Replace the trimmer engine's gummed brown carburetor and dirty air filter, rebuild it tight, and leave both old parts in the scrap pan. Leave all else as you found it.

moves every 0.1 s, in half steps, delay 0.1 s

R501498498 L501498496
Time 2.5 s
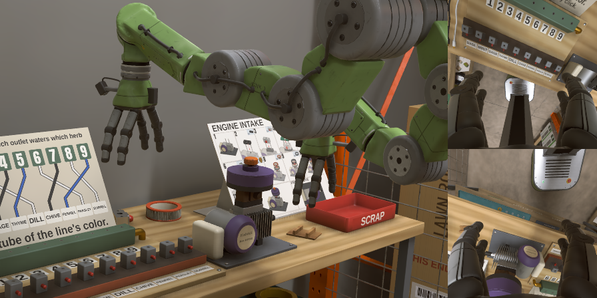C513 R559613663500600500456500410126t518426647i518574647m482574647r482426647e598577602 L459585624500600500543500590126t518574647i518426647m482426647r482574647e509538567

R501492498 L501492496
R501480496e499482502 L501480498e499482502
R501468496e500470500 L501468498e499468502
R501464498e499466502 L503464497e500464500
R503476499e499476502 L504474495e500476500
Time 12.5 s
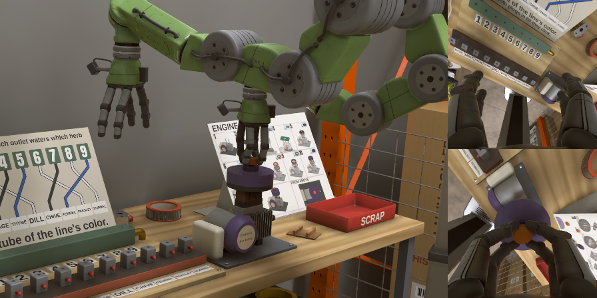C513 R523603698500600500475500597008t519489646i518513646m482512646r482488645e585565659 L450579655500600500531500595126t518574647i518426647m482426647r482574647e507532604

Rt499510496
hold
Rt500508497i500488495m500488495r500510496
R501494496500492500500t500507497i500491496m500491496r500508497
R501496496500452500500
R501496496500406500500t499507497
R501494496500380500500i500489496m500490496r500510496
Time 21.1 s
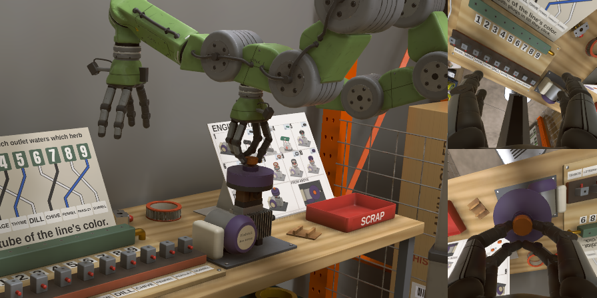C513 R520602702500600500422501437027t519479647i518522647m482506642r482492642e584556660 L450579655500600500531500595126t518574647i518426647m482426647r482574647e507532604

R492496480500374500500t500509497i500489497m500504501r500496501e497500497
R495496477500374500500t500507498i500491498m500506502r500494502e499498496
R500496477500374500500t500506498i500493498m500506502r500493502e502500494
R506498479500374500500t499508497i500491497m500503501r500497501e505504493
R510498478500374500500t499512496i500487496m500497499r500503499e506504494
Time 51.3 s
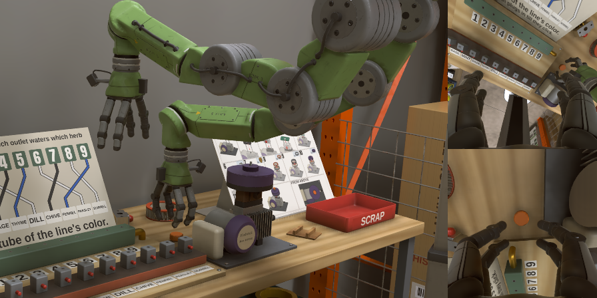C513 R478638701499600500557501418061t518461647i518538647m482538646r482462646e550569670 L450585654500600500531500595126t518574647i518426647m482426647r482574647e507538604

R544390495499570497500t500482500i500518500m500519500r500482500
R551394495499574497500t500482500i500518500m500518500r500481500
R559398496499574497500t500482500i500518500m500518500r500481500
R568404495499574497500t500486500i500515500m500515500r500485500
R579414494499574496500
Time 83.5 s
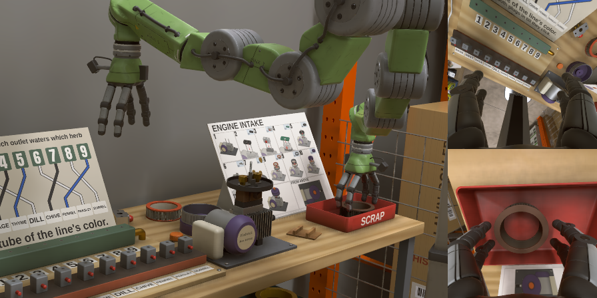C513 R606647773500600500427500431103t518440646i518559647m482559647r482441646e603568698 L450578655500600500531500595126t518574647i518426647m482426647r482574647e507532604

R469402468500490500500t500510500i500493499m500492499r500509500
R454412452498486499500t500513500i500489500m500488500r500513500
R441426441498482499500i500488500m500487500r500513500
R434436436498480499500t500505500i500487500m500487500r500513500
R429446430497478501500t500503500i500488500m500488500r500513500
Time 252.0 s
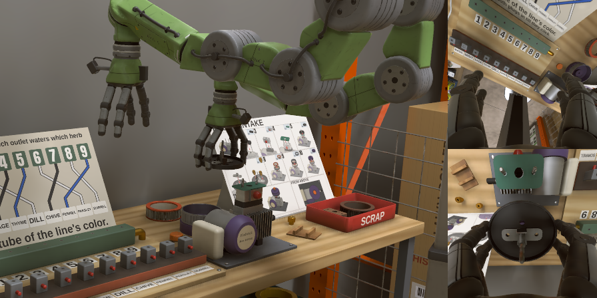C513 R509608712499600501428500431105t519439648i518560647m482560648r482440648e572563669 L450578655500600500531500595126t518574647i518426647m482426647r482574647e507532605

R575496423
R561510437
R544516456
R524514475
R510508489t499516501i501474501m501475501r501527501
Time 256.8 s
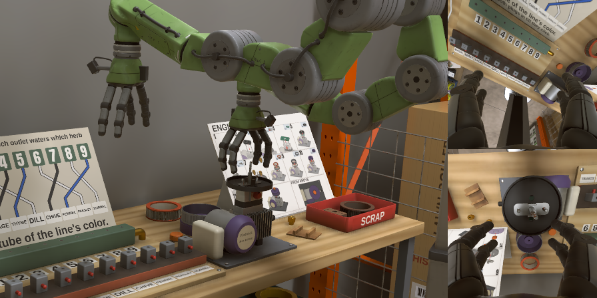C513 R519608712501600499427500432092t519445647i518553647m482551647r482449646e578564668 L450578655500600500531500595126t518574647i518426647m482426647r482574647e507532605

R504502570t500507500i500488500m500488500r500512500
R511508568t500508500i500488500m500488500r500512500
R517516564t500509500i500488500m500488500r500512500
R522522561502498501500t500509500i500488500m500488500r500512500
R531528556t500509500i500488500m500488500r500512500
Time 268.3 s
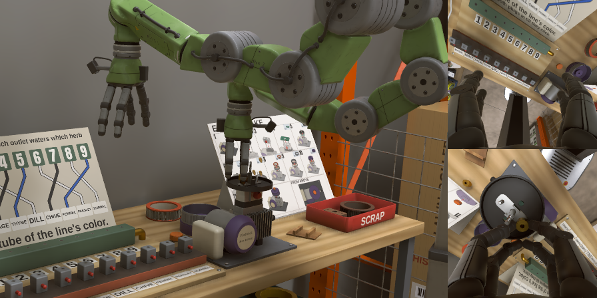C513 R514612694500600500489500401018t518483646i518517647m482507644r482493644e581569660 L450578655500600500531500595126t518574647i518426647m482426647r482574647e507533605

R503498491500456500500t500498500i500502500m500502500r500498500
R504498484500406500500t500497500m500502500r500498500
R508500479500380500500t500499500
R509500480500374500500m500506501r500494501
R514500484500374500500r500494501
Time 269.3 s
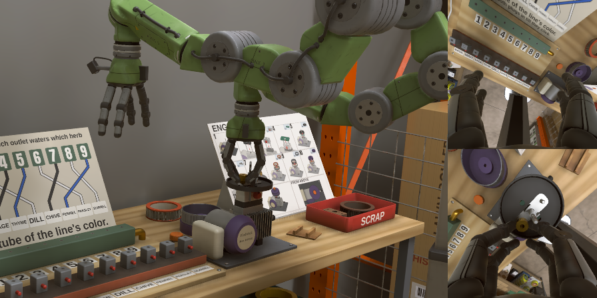C513 R519612689500600500600500502017t518484647i518516648m482513646r482487647e587563657 L450578655500600500531500595126t518574647i518426647m482426647r482574647e507533605

R494500500500544500500t500510495i500483492m500486494r500515493
R487498502500594500500t500514494i500479491m500482492r500518491
R483498505500620500500i500480491m500487493r500512493
R484498509502626501500t501514494i500479491m500487494r500512494
R487498512502626501500
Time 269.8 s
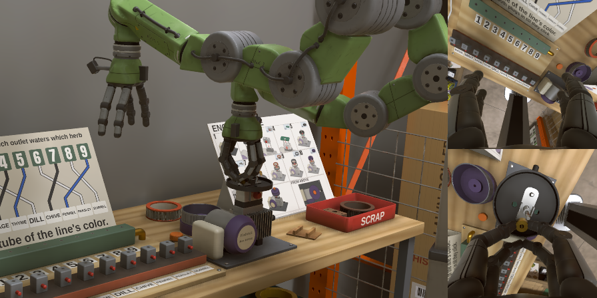C513 R516612690500600500577500436014t518485646i518515647m482506644r482495643e584566658 L450578655500600500531500595126t518574647i518426647m482426647r482574647e507533605

R491496514502626501500t500510496i500484494m500491496r500509496
R496496518500626500500t500503499i500494498m500497499r500503499
R498498516500618500500t499500500i500501500m500501500r500499500e485506512
R500498511500576500500t500499500i500501500m500501500
R502498501500522500500t500498500i500501500m500502500r500498500
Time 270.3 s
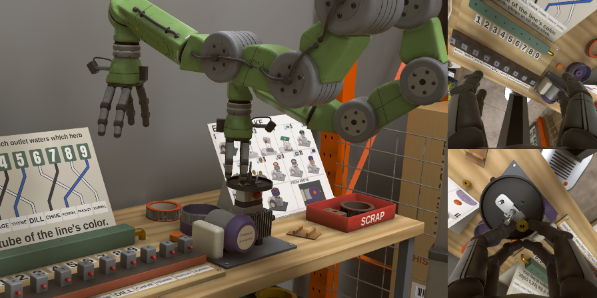C513 R514612694500600500493500400017t518484646i518517647m482507644r482494644e581569660 L450578655500600500531500595126t518574647i518426647m482426647r482574647e507533605

R503498491500456500500t500497500i500501500m500502500r500498500
R504498482500406500500t500497500i500502500m500503500r500497500
R507500479500380500500i500502499
R509500480500374500500t500501499m500504500r500496500
R514498484500374500500t500501500m500506501r500493501
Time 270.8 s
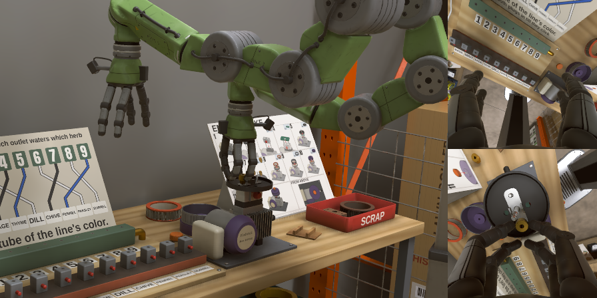C513 R515612691500600500560500420023t518480646i518519647m482511644r482490644e583566659 L450578655500600500531500595126t518574647i518426647m482426647r482574647e507533605

R516498486499374502500t501502500i500497500m500502502r500498502
R519498490499374502500t501503500i500495500m500500502r500500502
R519500494500382500500t500504500
R514498497500424500500t500500501i500499500m500501501r500499501
R505500498500478500500t500504499i500493497m500494498r500505498
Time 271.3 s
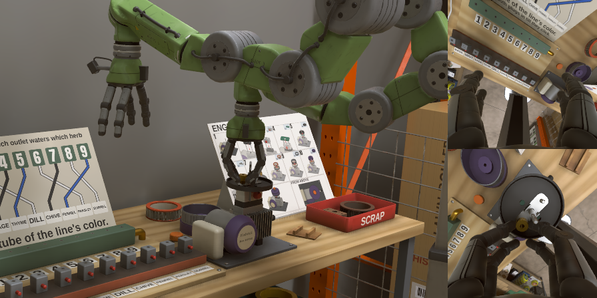C513 R519612689500600500600500502018t518483646i518517647m482513646r482488646e587563657 L450578655500600500531500595126t518574647i518426647m482426647r482574647e507533605

R494498500500544500500t500509496i500486494m500487494r500513494
R487498502500594500500t500513494i500481492m500482491r500517492
R483498507502620501500
R484498509502626501500t500513495i500481492m500488495r500512495
R487496512500628500500
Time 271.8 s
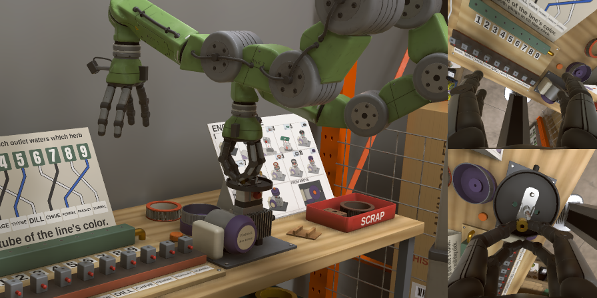C513 R516612690500600500577500436014t518485646i518515646m482506643r482495643e584566658 L450578655500600500531500595126t518574647i518426647m482426647r482574647e507533605

R491496514500626500500t500510496i500485494m500491496r500509496
R496498518500626500500t500503499i500495499m500497499r500503499
R498498516500618500500t500499500i500501500m500500499r500499500
R500498511500576500500i500501500m500501500r500499500
R501498503501530498500t500498499i500501499m500502499r500498499
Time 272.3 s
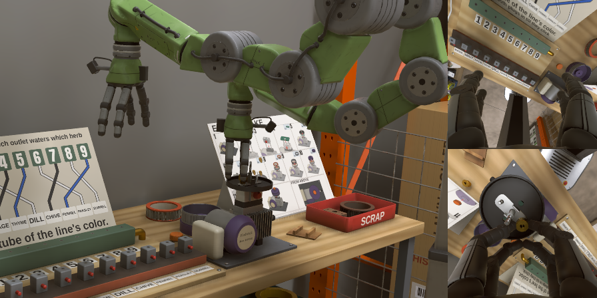C513 R514612694500600500489500401018t518483646i518517647m482507644r482493644e581570660 L450578655500600500531500595126t518574647i518426647m482426647r482574647e507533605

Rt500498499i500501499r500498499
Rt500498500m500502500
Rt500499500i500501500m500501500
Rt500501500m500502500r500498500
R503500497502492501500t500501501m500506502r500493503
R503500491500450500500t500500501m500508503r500491503
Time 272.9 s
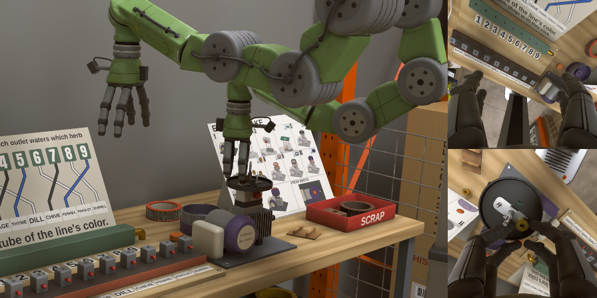C513 R514612694501600500487500401021t518482646i518518646m482510643r482491643e580569661 L450578655500600500531500595126t518574647i518426647m482426647r482574647e507533605

R504498482500404500500i500501501m500507503
R508498479499380502500m500504501
R511498481499376502500t500499500m500503501r500498501
R514498484500374500500m500502500r500498501
R516500486500374500500t500503500i500497500m500498501r500501501e516474491
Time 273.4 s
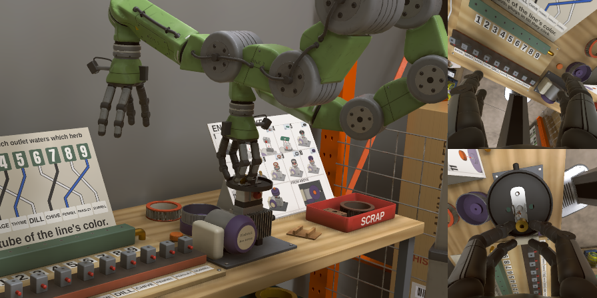C513 R515612691500600500568500427022t518481647i518519647m482518646r482482646e583567659 L450578655500600500531500595126t518574647i518426647m482426647r482574647e507533605

R519500490500374500500t500505500i500494500m500496500r500504500
R519498494500382500500m500495500r500505500
R514500497500424500500t500502499i500496499m500497499r500503499
R505498498500478500500t500507496i500490495m500491496r500509496
R494498500500544500500t500512495i500483492m500485493r500515493
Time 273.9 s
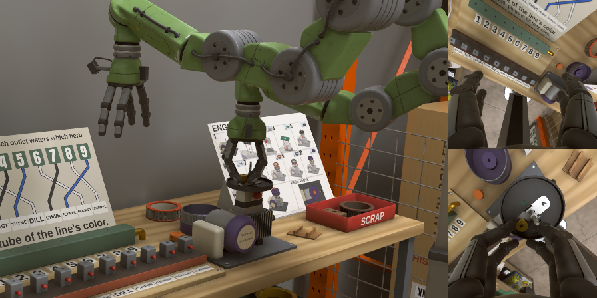C513 R519612689500600500600500507017t518484647i518516647m482514646r482486646e588562656 L450578655500600500531500595126t518574647i518426647m482426647r482574647e507532605

R487498502500596500500t500514494i500481491m500484492r500516492
R483498505502622501500t500514494m500489495r500511495
R485498507502626501500
R487496512500626500500i500481492
R490496516500626500500t500510496i500486494m500493497r500507497
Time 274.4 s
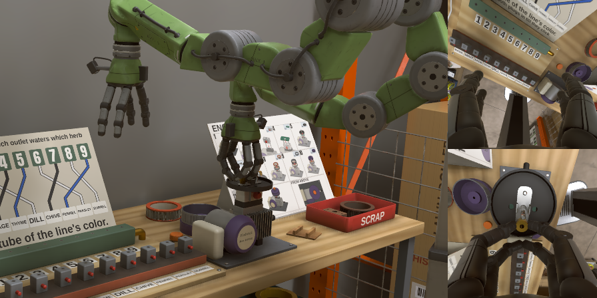C513 R515612691500600500561500421014t518485646i518515646m482506642r482494642e583566659 L450578655500600500531500595126t518574647i518426647m482426647r482574647e507532605

R496496518500626500500t500504499i500495498m500498499r500502499
R498496516502616501500t500499500i500501500m500501500r500499500
R501498509502576501500t500499500i500501500m500501500r500499500
R502498501500522500500t500498500i500501500m500502500r500498500
R503500491500456500500t500498500i500501500m500502500
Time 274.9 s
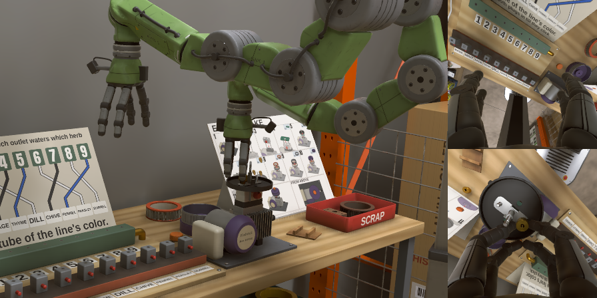C513 R514612694500600501488501401018t518483646i518517647m482507643r482492643e581569660 L450578655500600500531500595126t518574647i518426647m482426647r482574647e507532605

R504500484500406500500
R508500479500380500500r500499500
R509498480500374500500m500504501r500495501
R512498483500374500500m500505501
R516498486500374500500t501502501i500497500m500504504r500496504
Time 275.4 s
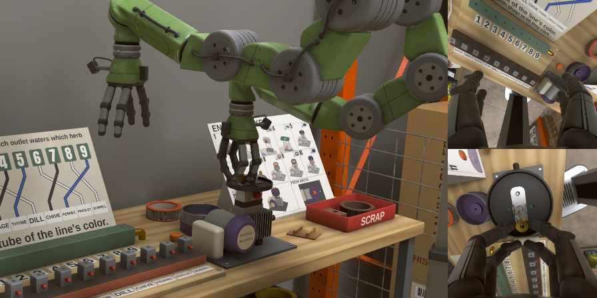C513 R515612691500600500568500427021t518481646i518518647m482511643r482489643e583567659 L450578655500600500531500595126t518574647i518426647m482426647r482574647e507532605

R519498490500374500500t501504500i500495500
R519498494500382500500t500505500i500495500m500500502r500500502
R514500497500424500500t500503499i500496498m500498499r500502499
R505500498500478500500t500507497i500489495m500491496r500509496
R494498500500544500500t500512495i500482492m500484493r500516493
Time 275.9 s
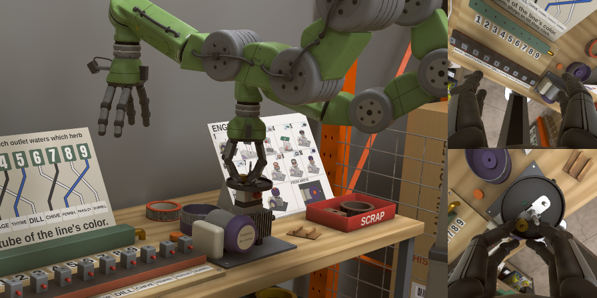C513 R519612689500600500600500506016t519484647i518516646m482511645r482489645e588563657 L450578655500600500531500595126t518574647i518426647m482426647r482574647e507532605

R487498502500594500500t500513494i500481492m500484493r500516493
R483498505502622501500t500514495i500480492e480514510
R485498507502626501500m500489495r500511495e480510510
R490498511500626500500t500514495
R493498514500626500500t500510496i500484494m500492496r500508496
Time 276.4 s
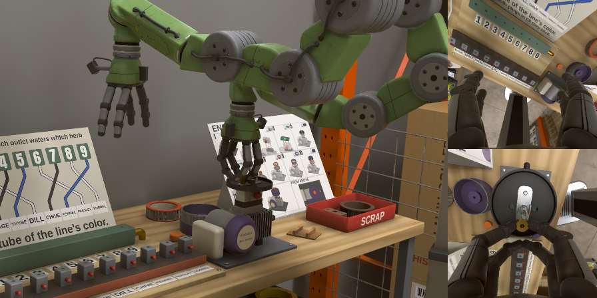C513 R515612691500600500561500421014t518485647i518515646m482506643r482494643e584566658 L450578655500600500531500595126t518574647i518426647m482426647r482574647e507533605

R494498517500626500500t500504499i500495499m500497499r500503499
R498498516500618500500t500500499i500501500m500501500r500499500
R501498509500576500500t500499500i500501500m500501500r500499500
R502498501500522500500t500498500i500502500m500502500r500498500
R502498490500456500500t500498500i500502500m500502500r500498500
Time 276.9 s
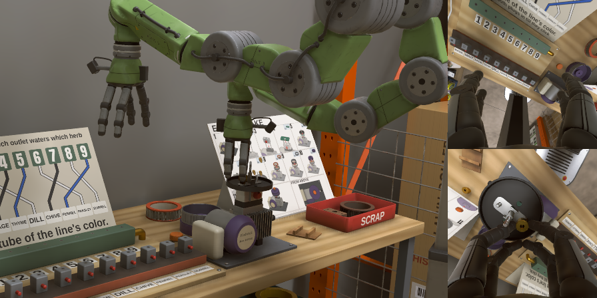C513 R514612694500600500489500401019t518483647i518517647m482508644r482492644e581569660 L450578655500600500531500595126t518574647i518426647m482426647r482574647e507533605

R504500484500406500500t500497499i500503499m500503500r500497500
R507500479502380501500i500502500
R511498481502374501500t500499500i500501500m500506501r500494501
R514498484500374500500m500507502r500493502
R516498486500374500500t500501501i500497500m500503503r500497503
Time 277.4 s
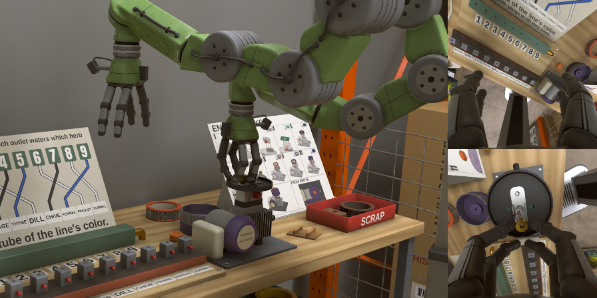C513 R515612691500600501568501427024t518480646i518520647m482512644r482488644e584566658 L450578655500600500531500595126t518574647i518426647m482426647r482574647e507533605

R519500490500374500500t500504500i500495500m500499502r500501502
R519500494500382500500t500505500i500495500
R514498497500424500500t500505500i500495500
R505498498500478500500t500503499i500495498m500496499r500504499
R494498500500544500500t500508496i500488494m500489495r500511495
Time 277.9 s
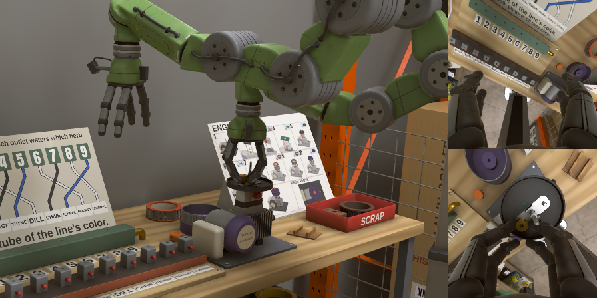C513 R519612689500600500600500506017t518484647i518516647m482512646r482488646e588562656 L450578655500600500531500595126t518574647i518426647m482426647r482574647e507532605

R487498502500594500500t500513494i500481491m500483492r500517492
R483498505500620500500t500513494i500481491m500485492r500515492
R484498509500626500500t500514494i500480492m500487494r500512494
R487496512500626500500
R491496514502626501500t500510496i500485494m500491496r500509496
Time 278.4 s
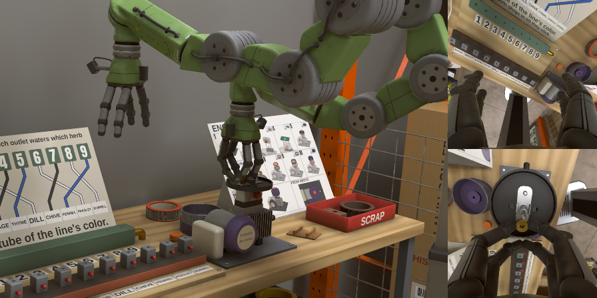C513 R515612691500600500561500421014t518485646i518515646m482505643r482494643e583567659 L450578655500600500531500595126t518574647i518426647m482426647r482574647e507533605

R495496515502626501500t500503499i500495498m500497499r500503499
R498498516500618500500t500499500i500501500m500501500r500499500
R500498511500576500500t500499500m500501500r500499500
R502498501500524500500t500498500i500501500m500502500r500498500
R503498491500456500500t500497500i500501500m500502500r500498500e503486497
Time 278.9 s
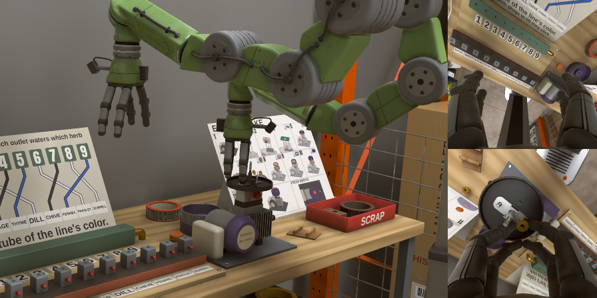C513 R514612695500600500488500401018t518483646i518517647m482507644r482493644e581570660 L450578655500600500531500595126t518574647i518426647m482426647r482574647e507533605

R504500482500404500500i500502500m500502500
R507498481500378500500
R511500481500374500500t500501500i500501499m500502500r500498500
R512498483500374500500t500501500m500507501r500493501
R516500486500374500500t501502500i500497500m500503503r500497503
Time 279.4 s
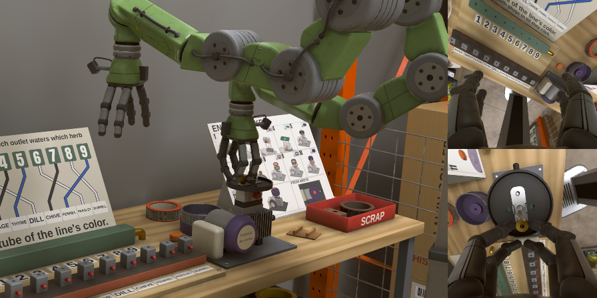C513 R516612690500600500576500435022t518482646i518519646m482511644r482489644e584565658 L450578655500600500531500595126t518574647i518426647m482426647r482574647e507532605

R519498490500376500500t501504500i500496500
R519498494500384500500t500504500
R514498497499424502500t500501500i500499500
R505500498499476502500t500505498i500492497m500493497r500507497
R494500500500544500500t500510496i500485494m500486493r500514493
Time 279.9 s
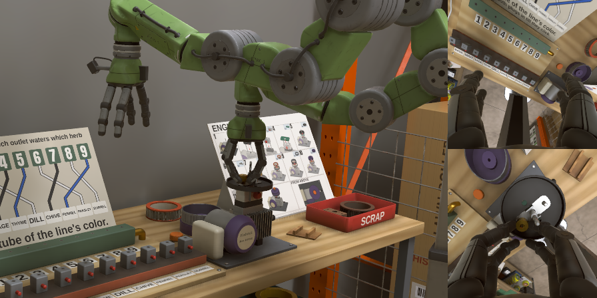C513 R519612689500600500600501507018t518483647i518517647m482513647r482488647e588562656 L450578655500600500531500595126t518574647i518426647m482426647r482574647e507532605

R487498502500596500500t500513494i500481492m500482491r500518491
R483498505500622500500m500487494r500512494
R485498507502626501500t500513494i500481492m500487494r500513494
R488498510501626498500t500513495
R491496514500626500500t500510497i500486495m500491496r500509496
